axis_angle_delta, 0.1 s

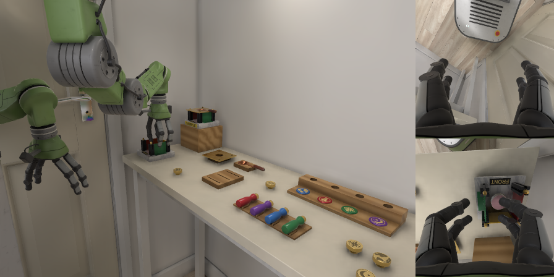R 541 -107 72, 1 3 -100, 56 83 3, 52, tips 18 -34 147, 18 34 147, -18 34 147, -18 -34 146. L 168 20 30, 10 3 -99, -19 98 1, 126, tips 18 74 147, 18 -74 147, -18 -74 147, -18 74 147. Base. Camera -368 -613 370, 91 31 -27, 32 -95 1

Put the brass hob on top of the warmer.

right position: -0.4 -2.4 2.1; rotation: -0.05 0.12 0.99 0.5; gripper: 7.7; thumb: 0.0 -1.4 0.0; index: 0.0 1.5 0.0; middle: 0.0 1.4 0.0; ring: 0.0 -1.4 0.0
left position: 0.0 0.0 0.0
base: 0.0 0.0 0.0
